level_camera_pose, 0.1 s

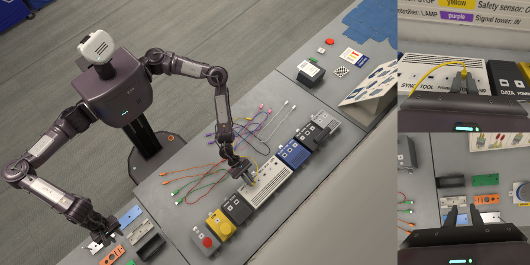R -484 1226 146, 16 97 -18, -74 0 -67, 30. L 124 1360 408, 57 53 -63, -75 0 -67, 12. Base. Camera 1438, -9 88 46, 99 10 0
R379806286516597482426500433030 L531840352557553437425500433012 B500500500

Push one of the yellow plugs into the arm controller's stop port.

L531843352557553437425500433000
